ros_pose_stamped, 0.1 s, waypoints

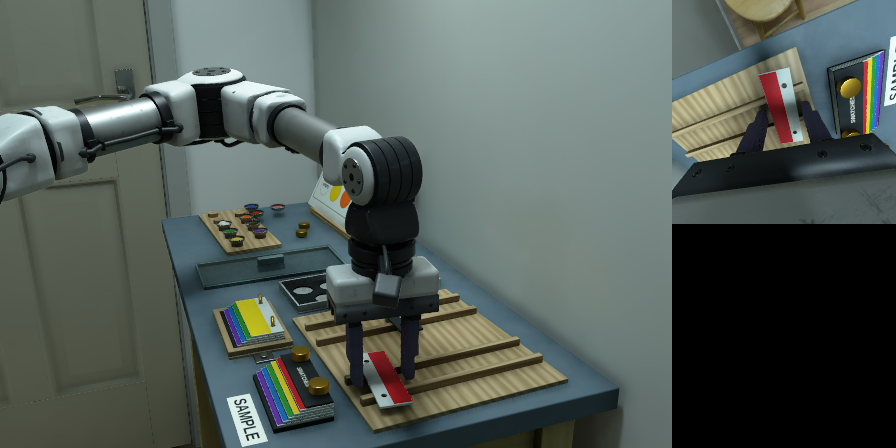R 675 -154 28, 0 0 -100, -100 6 0, 47. Base. Camera 460 -749 407, 26 91 -31, 96 -28 -2
pose: {position: {x: 0.6754, y: -0.1541, z: 0.0279}, orientation: {x: -0.685, y: 0.729, z: -0.001, w: 0.001}}
gripper: {position: 0.0470}
base: {forward: 0.0000, left: 0.0000, turn_left: 0.000}

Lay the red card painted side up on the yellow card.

pose: {position: {x: 0.6752, y: -0.1538, z: 0.0284}, orientation: {x: -0.685, y: 0.729, z: -0.001, w: 0.001}}
gripper: {position: 0.0309}
base: {forward: 0.0001, left: -0.0005, turn_left: 0.000}
